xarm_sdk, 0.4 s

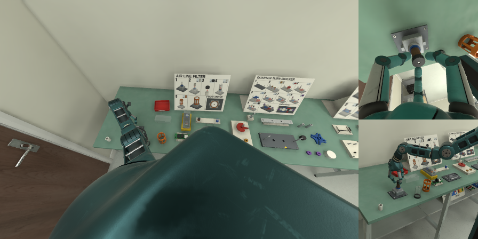R 579 -169 962, -24 4 -97, -96 16 24, 37, tips 0 -27 153, 23 13 152, -23 13 152. Base. Camera 69 -54 1718, 29 -40 -87, -81 -59 0
arm.set_servo_cartesian([579.0, -169.3, 961.7, 166.1, 0.2, -99.7])
arm.set_gripper_position(211)
arm.move_thumb(0.0, -26.8, 152.8)
arm.move_index(23.2, 13.4, 152.0)
arm.move_middle(-22.8, 13.2, 152.0)
base.move(0.0, 0.0, 0.0)

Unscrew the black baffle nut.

arm.set_servo_cartesian([578.6, -169.7, 961.5, 166.1, 0.1, -99.2])
arm.set_gripper_position(177)
arm.move_thumb(0.0, -20.8, 152.8)
arm.move_index(20.2, 11.4, 153.0)
arm.move_middle(-19.8, 11.2, 153.0)
